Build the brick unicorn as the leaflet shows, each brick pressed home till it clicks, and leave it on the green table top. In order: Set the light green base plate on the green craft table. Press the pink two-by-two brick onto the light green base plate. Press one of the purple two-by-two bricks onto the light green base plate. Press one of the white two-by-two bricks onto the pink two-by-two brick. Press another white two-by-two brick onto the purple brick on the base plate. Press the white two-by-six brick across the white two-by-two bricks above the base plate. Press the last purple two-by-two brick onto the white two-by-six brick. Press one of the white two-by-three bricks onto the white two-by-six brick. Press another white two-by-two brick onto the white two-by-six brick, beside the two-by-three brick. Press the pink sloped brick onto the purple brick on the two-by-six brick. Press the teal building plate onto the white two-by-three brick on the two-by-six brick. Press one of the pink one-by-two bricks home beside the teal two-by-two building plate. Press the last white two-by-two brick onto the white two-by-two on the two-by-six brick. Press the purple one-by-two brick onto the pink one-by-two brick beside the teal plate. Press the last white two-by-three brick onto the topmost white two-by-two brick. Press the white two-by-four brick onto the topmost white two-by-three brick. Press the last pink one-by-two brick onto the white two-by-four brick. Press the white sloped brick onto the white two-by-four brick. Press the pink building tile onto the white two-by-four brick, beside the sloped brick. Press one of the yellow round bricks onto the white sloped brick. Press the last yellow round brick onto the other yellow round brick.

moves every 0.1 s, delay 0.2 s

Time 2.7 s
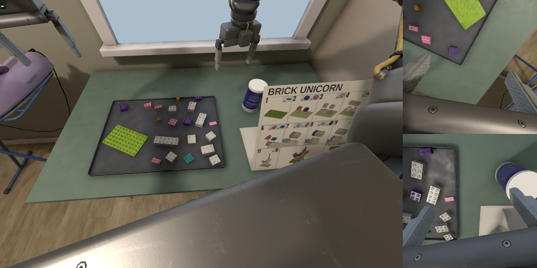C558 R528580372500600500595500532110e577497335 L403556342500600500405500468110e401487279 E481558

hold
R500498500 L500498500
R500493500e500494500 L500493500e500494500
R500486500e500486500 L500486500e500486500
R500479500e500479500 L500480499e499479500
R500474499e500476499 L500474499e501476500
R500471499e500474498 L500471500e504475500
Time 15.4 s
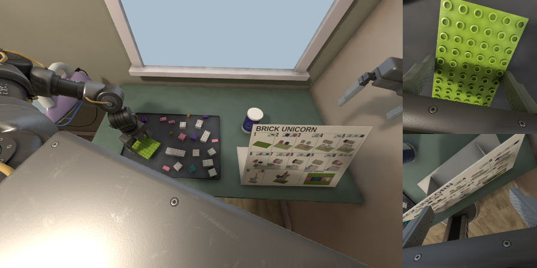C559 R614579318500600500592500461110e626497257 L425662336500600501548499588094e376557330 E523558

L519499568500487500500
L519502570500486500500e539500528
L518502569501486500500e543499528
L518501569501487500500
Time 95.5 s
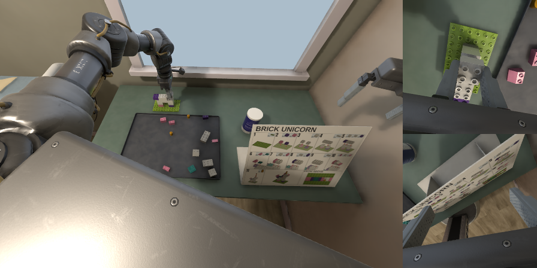C559 R614579318500600500592500461110e626497258 L455651408500600500497500400030e433553357 E523558

L499505500
L500505499
L500506500
L500509500
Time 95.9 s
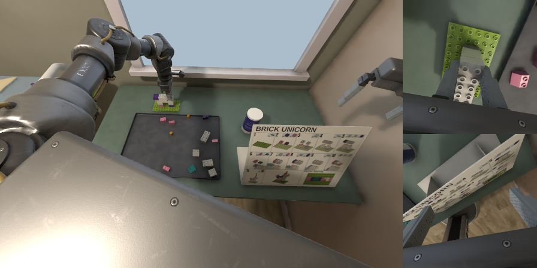C559 R614579318500600500592500461110e626497257 L454655408500600500496500400030e434556357 E523558

L500511500
L500512500
L500511500
L500508500
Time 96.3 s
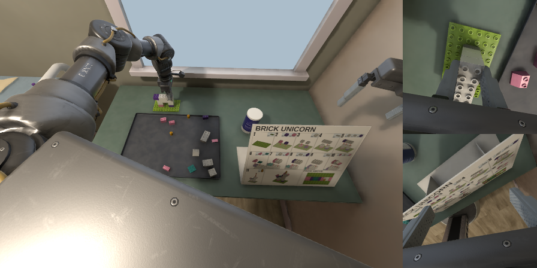C559 R614579318500600501592500461110e626497259 L454655409500600501497501400030e434557358 E523558

L500505499
L500504499
hold
hold
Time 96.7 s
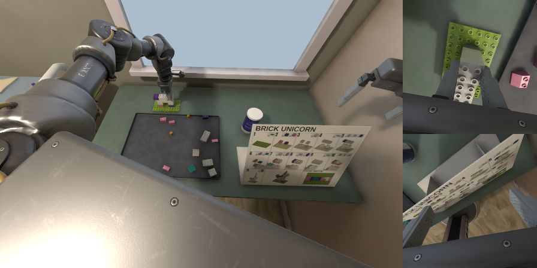C559 R614579318500600501592500461110e626497258 L454655409500600501497501400030e434556357 E523558

L500499499
L500495499
L499495500
hold
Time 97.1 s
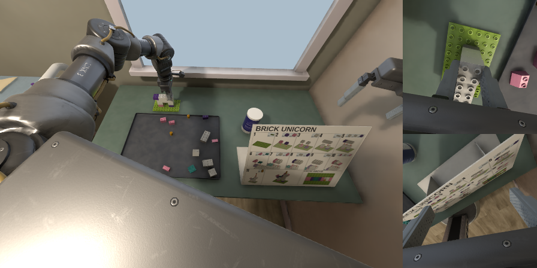C559 R614579318500600500592500461110e626497258 L454655408500600500496500400030e433556357 E523558

L499501500
L499503500
L500504500
L500504500
